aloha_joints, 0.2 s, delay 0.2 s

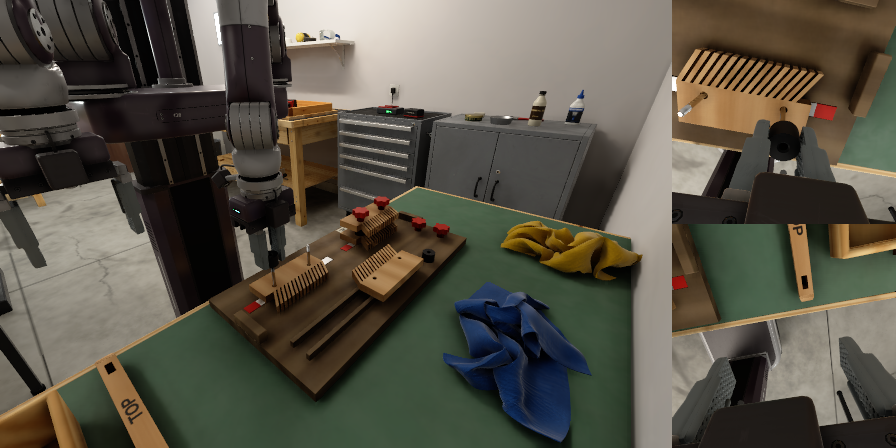R joints 26 24 22 129 3 5 -28, 299 -305 208, 0 0 -100, -2 -100 0, 94. L joints -42 54 23 83 0 21 41, 374 -90 101, -1 1 -100, -1 -100 -1, 26. Torso joints 825. Base. Camera 755 -355 395, -58 68 -46, 76 65 -1
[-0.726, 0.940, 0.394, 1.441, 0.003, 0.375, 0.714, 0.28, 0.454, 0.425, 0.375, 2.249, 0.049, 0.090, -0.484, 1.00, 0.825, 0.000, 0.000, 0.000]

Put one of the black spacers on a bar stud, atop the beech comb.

[-0.725, 0.994, 0.399, 1.402, 0.008, 0.356, 0.710, 0.00, 0.455, 0.427, 0.374, 2.246, 0.049, 0.093, -0.485, 1.00, 0.825, 0.000, 0.000, 0.000]
